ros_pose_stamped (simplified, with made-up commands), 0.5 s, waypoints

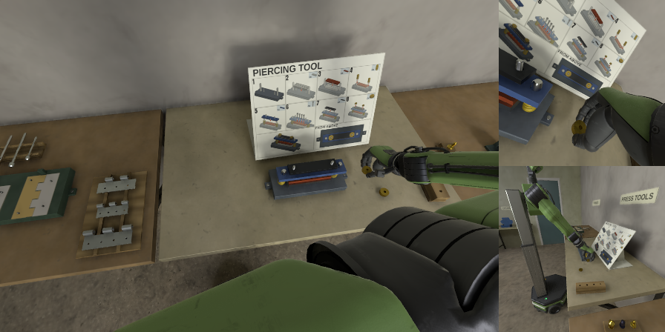R 326 -536 56, 0 0 -100, 93 -37 0, 21, tips 16 28 124, 24 65 125, 6 63 125, -10 43 56. Base. Camera 113 -25 726, 48 -19 -86, -37 -93 0
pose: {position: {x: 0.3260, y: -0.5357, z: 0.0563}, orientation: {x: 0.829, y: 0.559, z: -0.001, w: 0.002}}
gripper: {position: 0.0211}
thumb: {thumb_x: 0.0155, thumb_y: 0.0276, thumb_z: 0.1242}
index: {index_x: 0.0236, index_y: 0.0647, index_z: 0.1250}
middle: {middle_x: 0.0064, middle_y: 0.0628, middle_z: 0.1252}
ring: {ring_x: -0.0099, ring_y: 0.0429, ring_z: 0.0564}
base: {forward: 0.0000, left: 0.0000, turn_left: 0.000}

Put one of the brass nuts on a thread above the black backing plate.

pose: {position: {x: 0.3264, y: -0.5354, z: 0.0574}, orientation: {x: 0.829, y: 0.560, z: -0.001, w: 0.002}}
gripper: {position: 0.0061}
thumb: {thumb_x: 0.0164, thumb_y: 0.0360, thumb_z: 0.1222}
index: {index_x: 0.0230, index_y: 0.0609, index_z: 0.1241}
middle: {middle_x: 0.0063, middle_y: 0.0591, middle_z: 0.1240}
ring: {ring_x: -0.0099, ring_y: 0.0427, ring_z: 0.0567}
base: {forward: -0.0558, left: -0.0027, turn_left: 0.105}
